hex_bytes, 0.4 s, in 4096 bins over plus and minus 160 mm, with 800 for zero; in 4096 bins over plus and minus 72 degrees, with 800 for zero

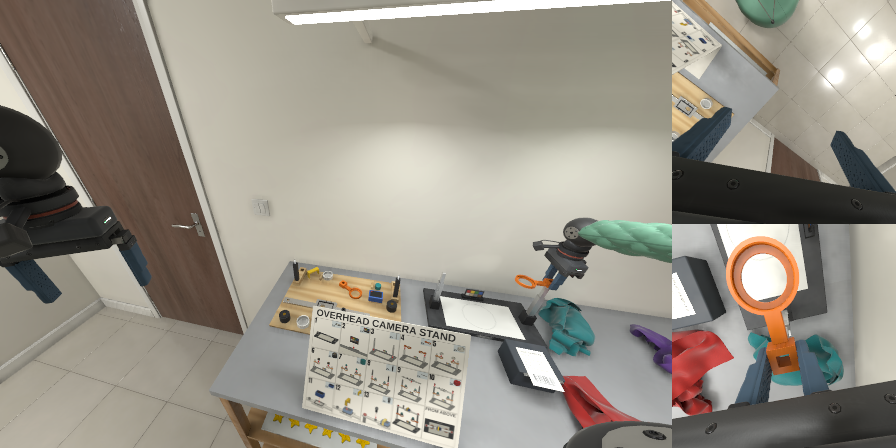R 745 567 572, 0 100 0, 22 0 98, 27. L -373 258 256, 0 100 0, -96 0 -29, 110. Base. Camera 796, 0 50 87, 100 0 0

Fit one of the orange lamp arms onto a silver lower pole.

80A80E84280880F81EFFF800800800800800800000800800800
